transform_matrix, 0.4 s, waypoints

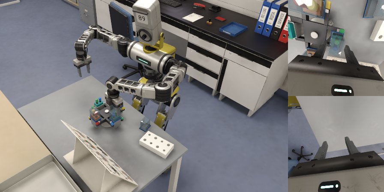R 301 -370 172, 0 0 -100, 99 -11 0, 56. L 413 35 145, 0 0 -100, 11 99 0, 56. Base. Camera 1168 877 1202, -59 -49 -64, -65 76 2
right matrix: 0.109 0.994 -0.002 0.301 0.994 -0.109 0.001 -0.370 0.001 -0.002 -1.000 0.172; gripper: 0.056
left matrix: -0.993 0.115 0.000 0.413 0.115 0.993 0.001 0.035 0.000 0.001 -1.000 0.145; gripper: 0.056
base: 0.000 0.000 0.000

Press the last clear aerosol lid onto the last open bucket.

right matrix: 0.109 0.994 0.000 0.301 0.994 -0.109 0.001 -0.370 0.001 -0.001 -1.000 0.172
left matrix: -0.998 0.061 0.002 0.381 0.061 0.998 0.001 0.070 -0.002 0.001 -1.000 0.177; gripper: 0.068
